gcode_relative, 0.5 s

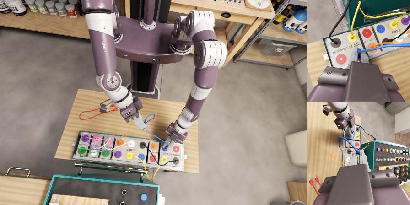R 530 29 281, 36 53 -77, 83 19 53, 10. L 570 171 76, 56 -31 -77, -50 -87 0, 11. Base. Camera 706 28 873, -42 6 -90, -8 99 11

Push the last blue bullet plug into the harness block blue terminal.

T1 G91 G1 X0.0 Y0.0 Z0.0 A0.0 B0.0 C0.0 S0.1
T2 G91 G1 X-0.7 Y-0.2 Z-8.5 A0.0 B0.0 C0.0 S0.4
